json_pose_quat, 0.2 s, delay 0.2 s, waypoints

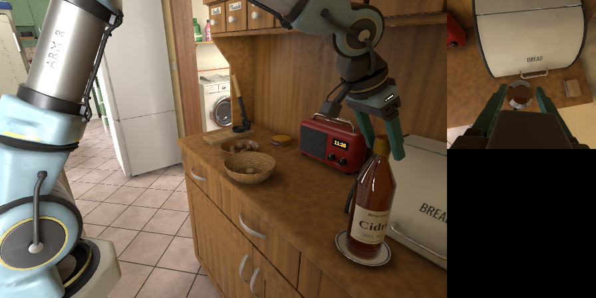R 477 -663 265, 25 -41 -88, -85 -52 0, 53. Camera -47 -488 476, 88 26 -40, 26 -96 -5
{"arm": {"position": [0.477, -0.663, 0.265], "rotation": [0.120, 0.845, -0.475, 0.216], "gripper": 0.053}}

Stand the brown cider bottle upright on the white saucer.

{"arm": {"position": [0.462, -0.646, 0.315], "rotation": [0.123, 0.845, -0.474, 0.216], "gripper": 0.079}}
